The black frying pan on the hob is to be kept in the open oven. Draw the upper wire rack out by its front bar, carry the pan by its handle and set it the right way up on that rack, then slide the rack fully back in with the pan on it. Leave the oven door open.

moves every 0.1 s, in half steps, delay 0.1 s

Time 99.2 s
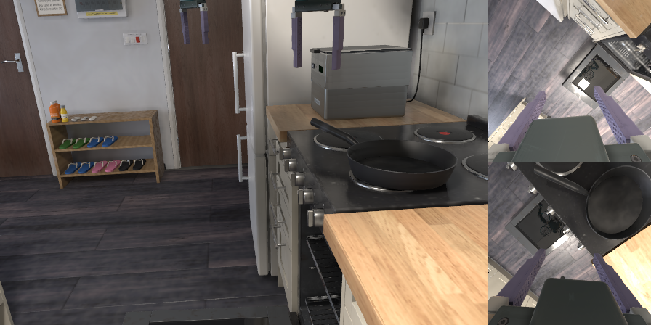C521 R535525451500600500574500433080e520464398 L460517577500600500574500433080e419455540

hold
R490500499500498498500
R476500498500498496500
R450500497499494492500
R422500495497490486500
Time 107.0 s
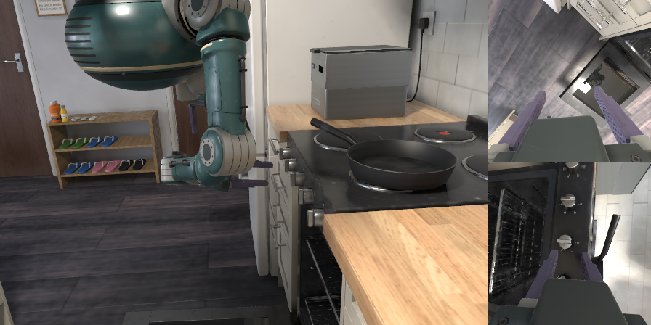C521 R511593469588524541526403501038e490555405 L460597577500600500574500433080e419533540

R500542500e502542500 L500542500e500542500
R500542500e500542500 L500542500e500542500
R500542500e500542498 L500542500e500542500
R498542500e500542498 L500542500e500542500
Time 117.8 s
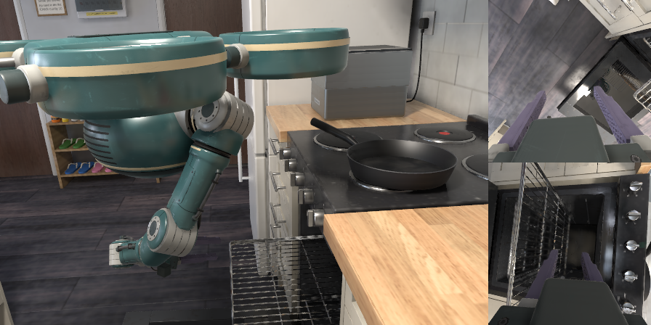C521 R477637465588524541526403501038e461593411 L460636577500600500574500433080e419575541

R500460500e502460500 L500460500e500460500
R500460500e502460500 L500460500e500460498
R500460500e500458500 L500460500e500460498
R500458500e500458498 L500458500e500458500
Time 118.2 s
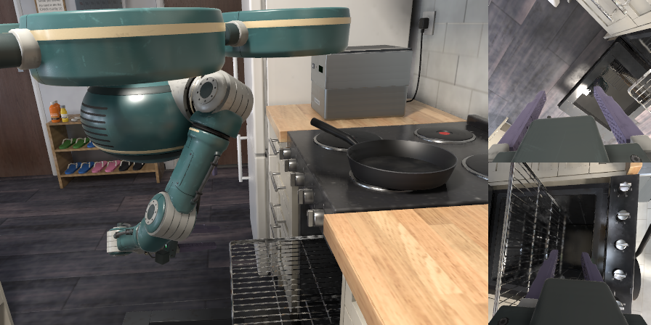C521 R477630465588524541526403501038e461586411 L460628577500600500574500433080e419569540

R500456500e500458498 L500456500e500458500
R500458500e502458498 L500458500e500458500
R500460500e502460500 L500462500e500460500
R500462500e500460500 L500462500e500460500
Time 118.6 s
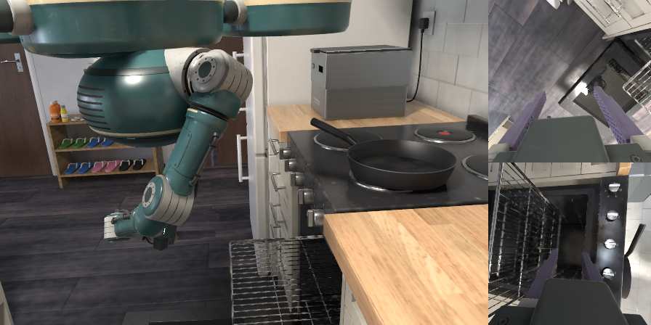C521 R477620465588524541526403501038e461576411 L460619577500600500574500433080e419558540

R500462500e500460500 L500460500e500460500
R500462500e500460500 L500460500e500460500
R500460500e502460498 L500460500e500460500
R500460500e502460500 L500462500e500460500
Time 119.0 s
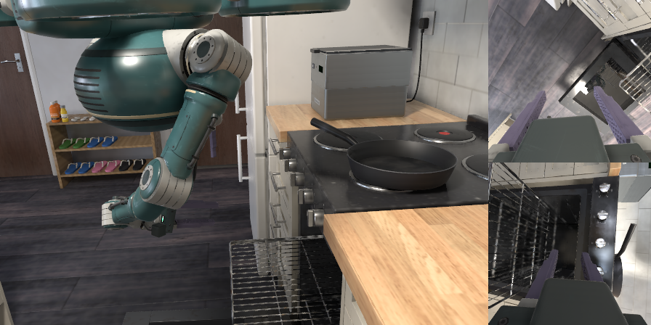C521 R477613465588524541526403501038e461569411 L460611577500600500574500433080e419552541

R500458500e500458500 L500460500e500460500
R500460500e500458500 L500460500e500460498
R500460500e500458500 L500460500e500458500
R500460500e500458500 L500460500e500458500
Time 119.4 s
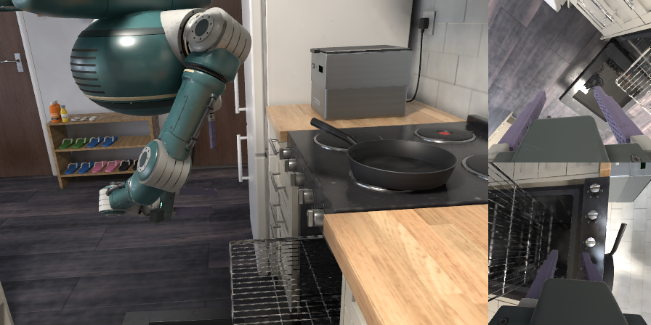C521 R477604465588524541526403501038e461561411 L460603577500600500574500433080e419543540

R500458500e500458500 L500458500e500458500
R500458500e502458500 L500458500e500460500
R500458500e502458500 L500458500e500458500
R500458500e500458500 L500458500e500458500
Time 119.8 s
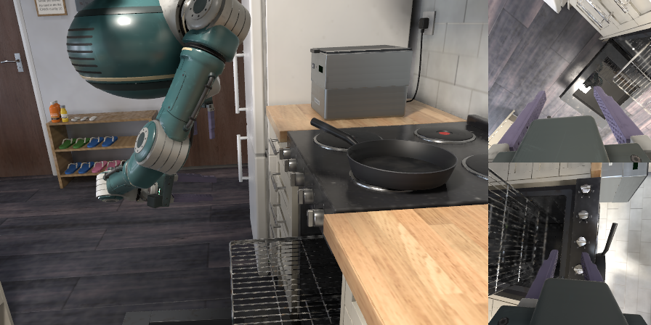C521 R477595465588524541526403501038e461552411 L460594577500600500574500433080e419535540

R500462500e500458502 L500462500e502460500
R500470500e498460506 L500470500e502462498
R500476500e497466508 L500476500e502466498
R500484500e500478504 L500484500e502480498
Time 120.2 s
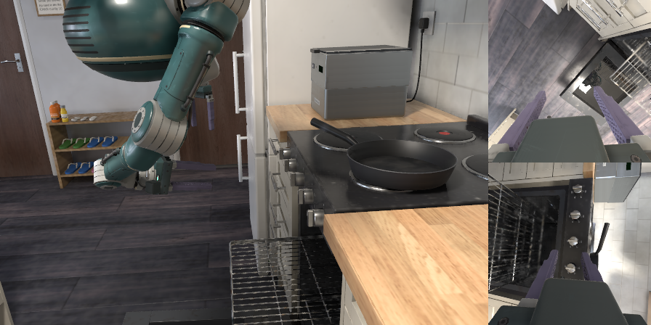C521 R477588465588524541526403501038e460542412 L460586577500600500574500433080e419524540

R500492500e502490500 Le500492498
hold
hold
R514492499500498502500 L500498500
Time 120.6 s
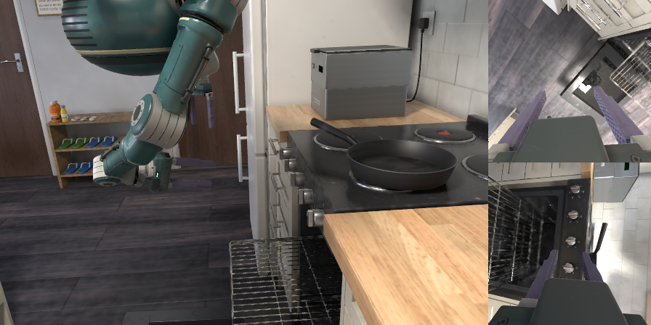C521 R477587465588524541526403501038e460541412 L460586577500600500574500433080e419523540

R530482494500494504500
R553472489502490506500
R569462486502488506503
R583454485502486506500
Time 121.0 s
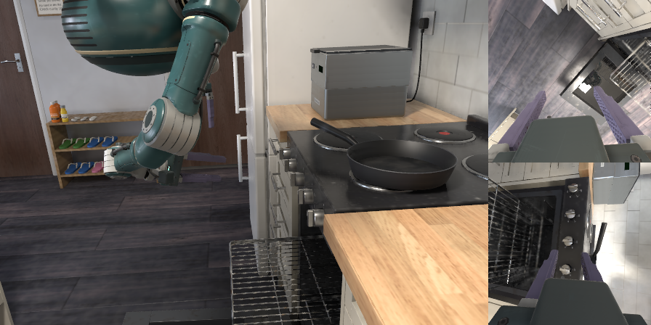C521 R487581463584528546530405503038e471541399 L460586577500600500574500433080e419523540

R593448486501484508504
R597448486503484508500
R599448488504484506500
R598454500502488504500
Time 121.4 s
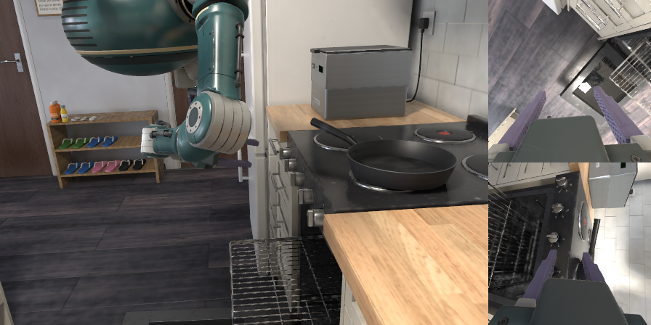C521 R507571460576533556535407506042e493534385 L460585577500600500574500433080e419523540

R601464515502492502500
R602474531
R604480539502500500500e573482517
R602484541
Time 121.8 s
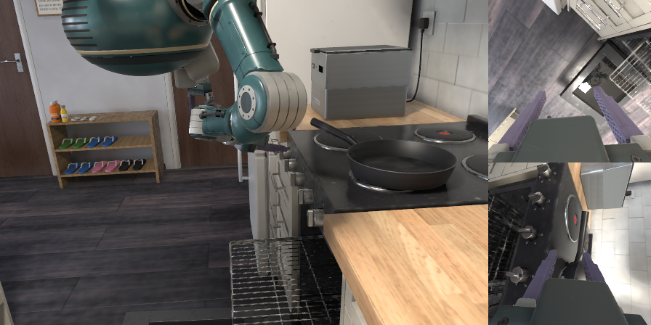C521 R526565464573533559536407507042e507528383 L460585577500600500574500433080e419523540

R600484541
R580486533
R557490524
R531496510
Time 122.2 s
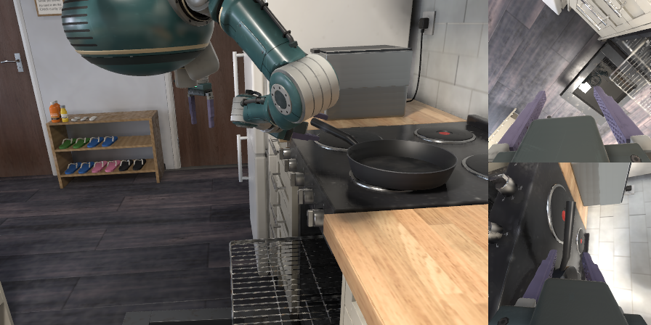C521 R544562472574533559536407506042e519525387 L460585577500600500574500433080e419523540

R512500503
hold
hold
hold
R506506504
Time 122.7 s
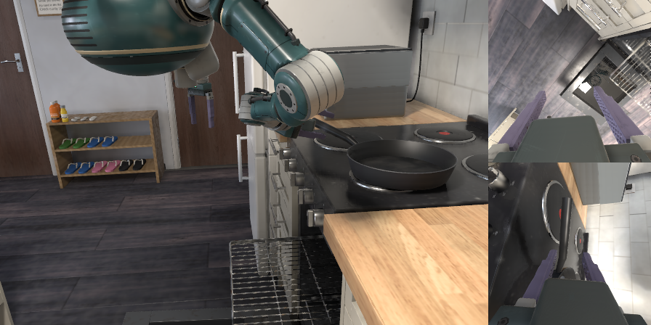C521 R547562473574533559536407506042e521524388 L460585577500600500574500433080e419523540

R513512511500500500497
R523522522
R530530528
R536530530
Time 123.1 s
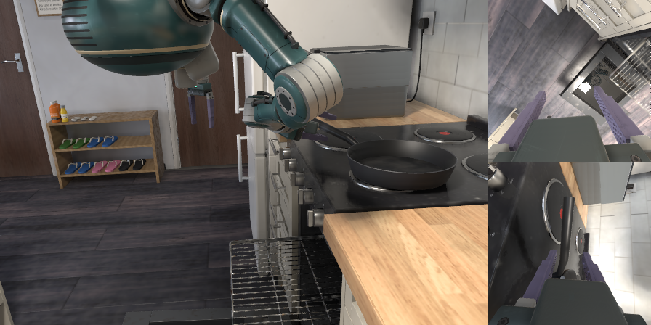C521 R550566476574533559536407506042e520527391 L460585577500600500574500433080e419523540

R536526528
R532518526500498502497
R527514524
R519510517500500500497
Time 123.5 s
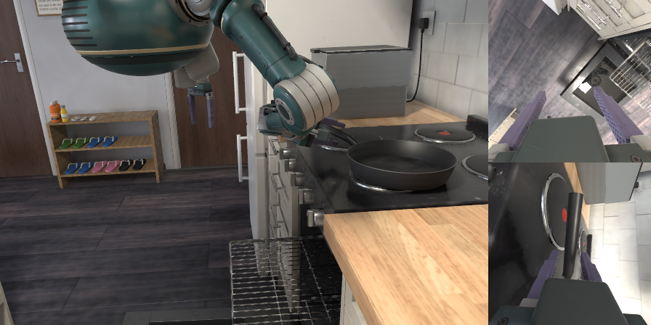C521 R557570482573533559536407506036e521530395 L460585577500600500574500433080e419523540

R511506511
R506502504498500500497
hold
R500500500500500500497
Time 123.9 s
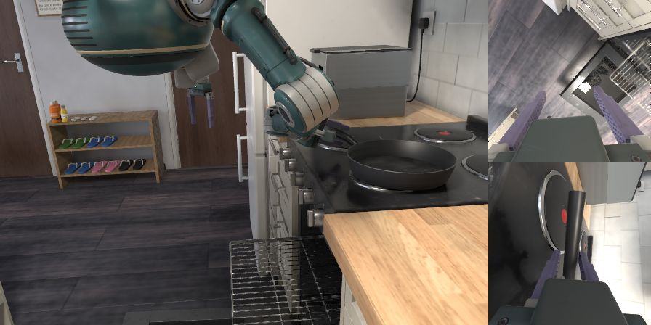C521 R560572484573533559536407506030e521531397 L460585577500600500574500433080e419523540

hold
R500500500500500500497
R496500496498498500500
R489500489498496500497
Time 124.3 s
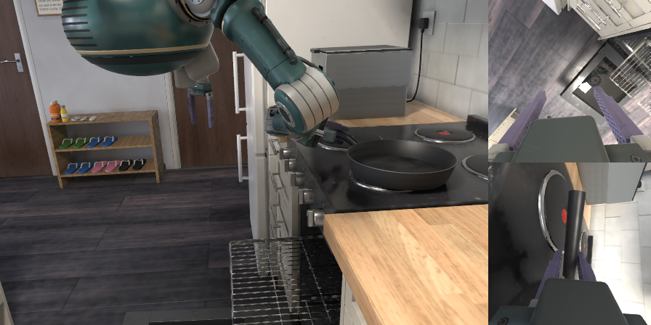C521 R560572484573533559536407507024e521531397 L460585577500600500574500433080e419523540

R475502478494494498500
R460502465490492497497
R449502453486490495500
R448502442486488493500e504464462
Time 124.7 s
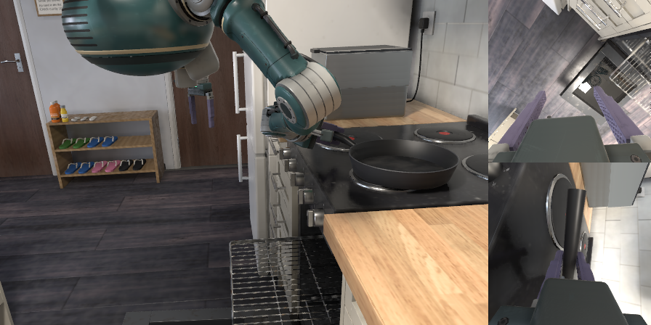C521 R555571480571534561535407512021e521528394 L461585577500600500574500433080e419523540

R452502437486488493500
R458502433489488491500
R464502432489486491500
R471502428489486489500
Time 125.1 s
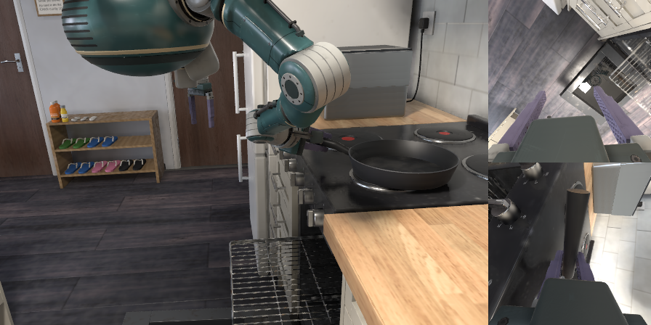C521 R545571468568536564528407523021e522520386 L460585577500600500574500433080e419524540

R481502427491488489500
R487502427491488487500
R492502435493490488500
R495502452495494492500
